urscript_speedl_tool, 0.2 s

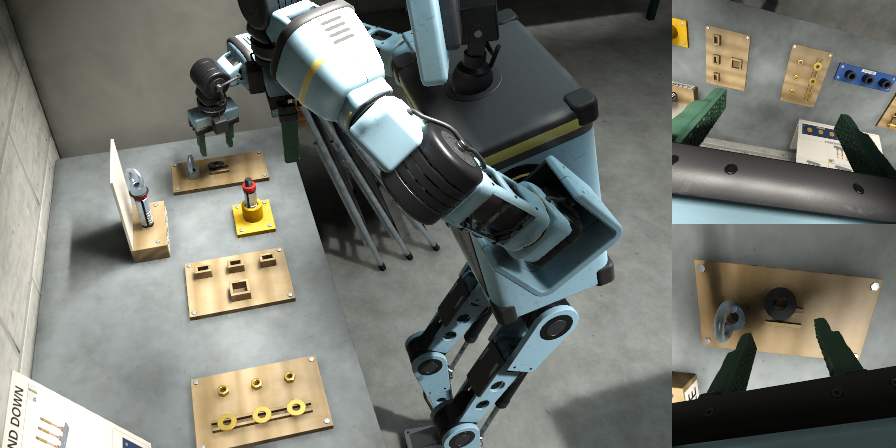R -325 1018 1448, -9 99 14, 85 0 52, 60. L -93 595 880, 0 100 1, 22 1 -98, 110. Base. Camera 1109, -2 66 75, 100 3 0

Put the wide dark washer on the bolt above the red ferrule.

speedl(in_tool([0.097, 0.001, 0.141, -0.11, -0.24, 1.01]), a=5) # right
rq_move(116) # right
speedl(in_tool([0.000, 0.000, 0.000, 0.00, 0.00, 0.00]), a=5) # left
rq_move(0) # left
set_base([0.000, 0.000, 0.00])
